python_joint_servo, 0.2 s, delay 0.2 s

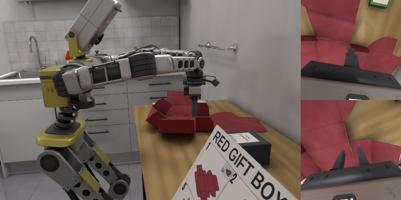R joints 103 19 -104 72 -75 85 -123, 528 -88 95, -1 0 -100, -11 -99 0, 36. L joints 100 22 -101 64 -78 88 -55, 559 141 97, 0 -1 -100, 99 -11 0, 0. Torso joints 333. Base. Camera 383 -1099 428, -4 96 -26, 100 3 -4
right.servo_j([1.794, 0.326, -1.818, 1.248, -1.306, 1.477, -2.145])
right.gripper.move(0.036)
left.servo_j([1.748, 0.386, -1.762, 1.121, -1.361, 1.531, -0.963])
left.gripper.move(0.000)
torso.move(0.333)
base.move(0.000, 0.000, 0.000)

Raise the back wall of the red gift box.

right.servo_j([1.800, 0.323, -1.825, 1.239, -1.302, 1.473, -2.152])
left.servo_j([1.746, 0.385, -1.764, 1.121, -1.367, 1.523, -0.962])
